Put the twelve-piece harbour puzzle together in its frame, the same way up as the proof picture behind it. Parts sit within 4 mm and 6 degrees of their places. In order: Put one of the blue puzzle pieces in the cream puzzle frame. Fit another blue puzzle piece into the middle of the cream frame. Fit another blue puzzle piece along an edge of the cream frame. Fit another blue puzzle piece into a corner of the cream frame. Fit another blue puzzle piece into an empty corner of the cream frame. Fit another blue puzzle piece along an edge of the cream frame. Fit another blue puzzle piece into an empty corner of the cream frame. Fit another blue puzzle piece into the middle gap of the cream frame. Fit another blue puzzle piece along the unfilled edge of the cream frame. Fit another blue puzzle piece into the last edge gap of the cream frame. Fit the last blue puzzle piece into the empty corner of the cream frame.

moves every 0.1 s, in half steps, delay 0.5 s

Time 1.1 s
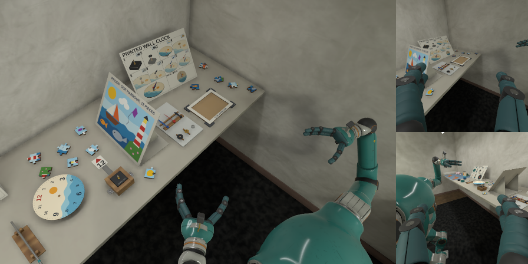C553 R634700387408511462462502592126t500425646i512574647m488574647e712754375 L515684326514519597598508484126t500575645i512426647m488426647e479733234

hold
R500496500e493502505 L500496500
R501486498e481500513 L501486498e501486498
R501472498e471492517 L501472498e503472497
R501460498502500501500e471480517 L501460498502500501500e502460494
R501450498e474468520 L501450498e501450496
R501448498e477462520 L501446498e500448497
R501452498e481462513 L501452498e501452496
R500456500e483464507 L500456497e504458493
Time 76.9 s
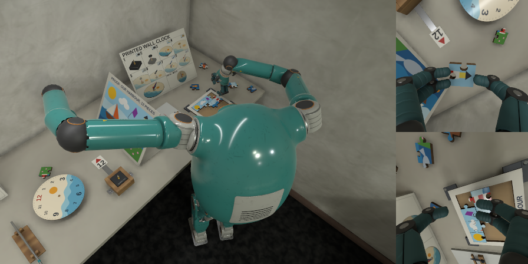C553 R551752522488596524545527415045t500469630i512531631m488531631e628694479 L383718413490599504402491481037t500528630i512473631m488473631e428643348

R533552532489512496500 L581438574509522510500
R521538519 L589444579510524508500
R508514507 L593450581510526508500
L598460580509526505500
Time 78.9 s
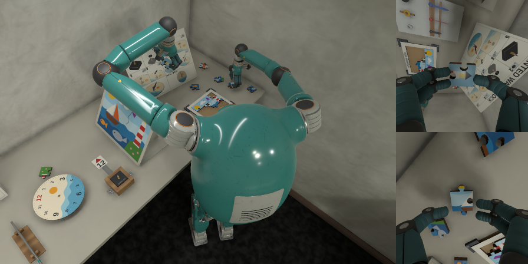C553 R574763543500600500522500402045t500469630i512531631m488531631e613693481 L483694495497596527416483552037t500528630i512473631m488473631e437654430

L594586539487506499500
L590594535489506500500e597544544
L583602530489506500500e598546534
L572608524491504501500
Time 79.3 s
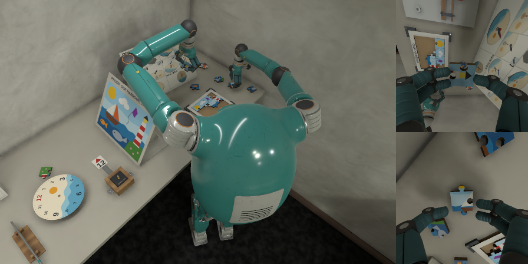C553 R574763543500600500522500402045t500469630i512531631m488531631e614694481 L503706506501598518420490559037t500528630i512473631m488473631e450659444

L564614518493502502500
L546610514495502502500
L531596510497502501500
L515572506
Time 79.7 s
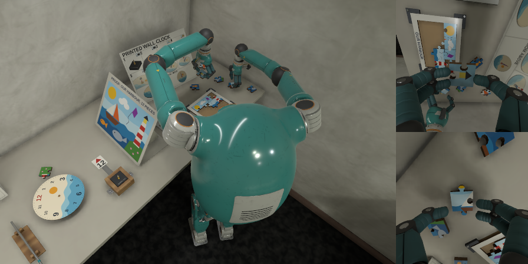C553 R574763543500600500522500402045t500469630i512531631m488531631e614694481 L524725514501600508423496563037t500528630i512473631m488473631e471669456

L506550502500500500500
L501532503
L501522503
L502512501
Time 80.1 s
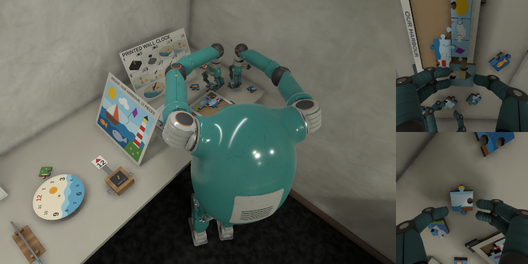C553 R574763543500600500522500402045t500469630i512531631m488531631e613694481 L537749518500600501424500565037t500528630i512473631m488473631e491682460

hold
hold
L499504497499500497500
L500506496497500497500
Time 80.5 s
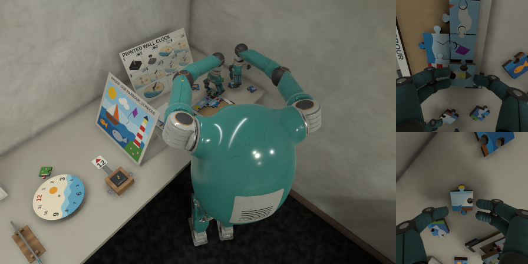C553 R574763543500600500522500402045t500469630i512531631m488531631e613693481 L539761519500600500425500566037t500528630i512473631m488473631e498689459

L499508497
L501506503
L499504502
hold
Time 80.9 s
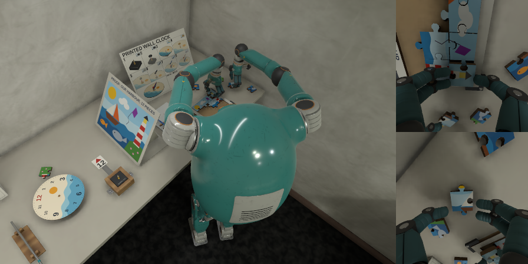C553 R574763543500600500522500402045t500469630i512531631m488531631e613693480 L540763519500600500425500566037t500528630i512473631m488473631e498690458

L501500498
L503502499
L501502503
hold
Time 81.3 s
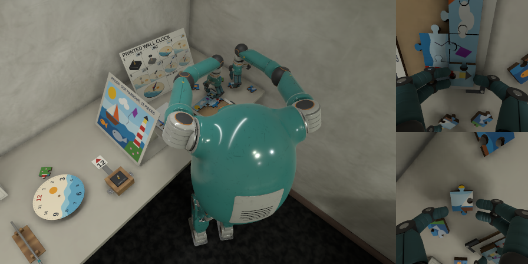C553 R574763543500600500522500402045t500469630i512531631m488531631e613693480 L540765519501600499425502566037t500528630i512473631m488473631e499691458

L500500500
hold
hold
hold
